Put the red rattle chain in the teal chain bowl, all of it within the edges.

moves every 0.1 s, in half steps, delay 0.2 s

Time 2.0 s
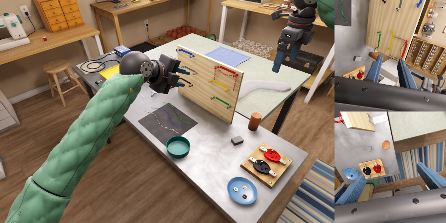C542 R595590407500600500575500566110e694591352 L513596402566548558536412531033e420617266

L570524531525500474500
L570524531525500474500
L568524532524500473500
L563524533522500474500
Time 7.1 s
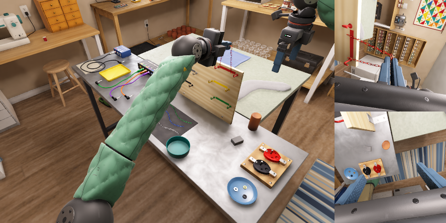C542 R595590407500600500575500566110e694591352 L548575422572530563522405520004e448608287

L443484449475500529500
L445496447475500529500
L443504446475500529500
L443508446474500528500
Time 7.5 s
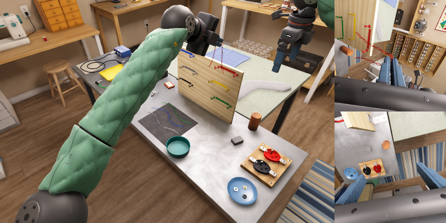C542 R594590407500600500575500566110e694591352 L536571412563555555542417536004e441591282

L446514449474500528500
L443520449474500530500
L446524449474502530500
L449530451475502529500
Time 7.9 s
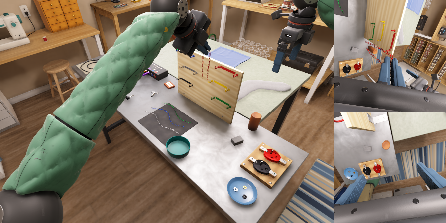C542 R595590407500600500575500566110e694591352 L523574401548577543557436551004e436580277

L450536454475500529500
L455544457475500529500
L458552460475500529500
L462558464475500529500
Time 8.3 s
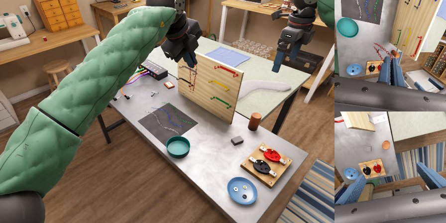C542 R595590407500600500575500566110e694591352 L511583391528593524570463561004e435573273

L466564466474500530500
L470576470475500529500
L475586473479500524500
L477598477484500518500
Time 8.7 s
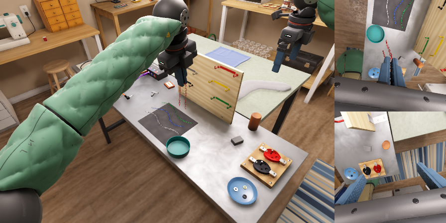C542 R595590407500600500575500566110e694591352 L505596385509599509575487565004e436571274

L483604482490500510500
L489604489496500505500
L495598491499500502500
L499580494
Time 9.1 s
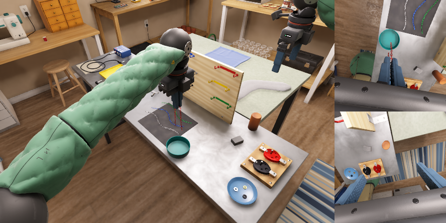C542 R594590407500600500575500566110e694591352 L501618382500600500576500566004e434579274

L501566496
L500544497
L500524497
L500512497
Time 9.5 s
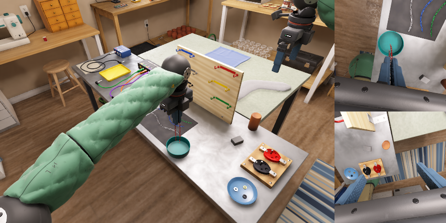C542 R595590407500600500575500566110e694591352 L501632381500600500575500566004e432586275

hold
hold
hold
hold
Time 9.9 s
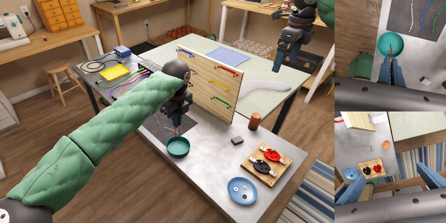C542 R595590407500600500575500566110e694591352 L501634381500600500575500566004e432587275

hold
hold
L501504496
L501512496
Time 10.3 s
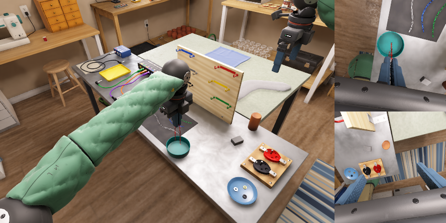C542 R595590407500600500575500566110e694591352 L501634381500600500575500566004e432587275

L502524497
L502534497
L502542497e508518509
L500546497
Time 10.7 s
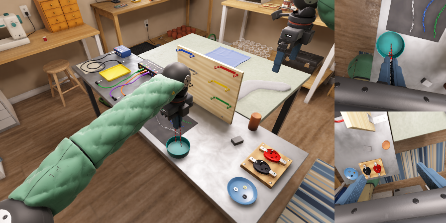C542 R595590407500600500575500566110e694591352 L501639381500600500575500566004e432590275

L500546497
L500548497
L500546497
L501546496
